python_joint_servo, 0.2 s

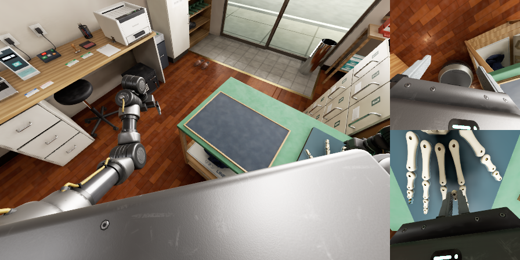R joints 81 106 -111 88 -61 3 111, 177 -730 70, 0 0 -100, 62 79 0, 13. L joints 38 -10 1 74 -20 -113 24, 613 154 70, 0 0 -100, 0 -100 0, 110. Torso joints 761. Base. Camera 116 -13 661, 50 -10 -86, -20 -98 0
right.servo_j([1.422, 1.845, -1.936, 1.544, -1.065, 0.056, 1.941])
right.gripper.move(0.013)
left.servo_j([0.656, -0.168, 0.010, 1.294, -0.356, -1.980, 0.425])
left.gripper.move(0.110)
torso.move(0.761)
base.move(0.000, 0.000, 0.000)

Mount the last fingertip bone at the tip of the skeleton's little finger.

right.servo_j([1.414, 1.827, -2.011, 1.265, -1.011, 0.202, 2.021])
right.gripper.move(0.000)
left.servo_j([0.658, -0.168, 0.010, 1.292, -0.356, -1.979, 0.425])
